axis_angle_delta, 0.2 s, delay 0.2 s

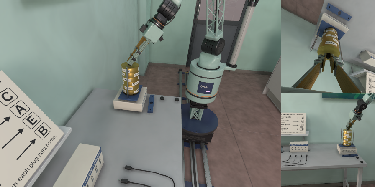R 569 -563 314, 21 -56 -80, 94 35 0, 17. Base. Camera 1485 -329 701, -82 -16 -55, -19 98 0

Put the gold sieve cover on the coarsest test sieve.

position: 0.0 0.1 0.0; gripper: 3.4
base: 0.0 0.0 0.0
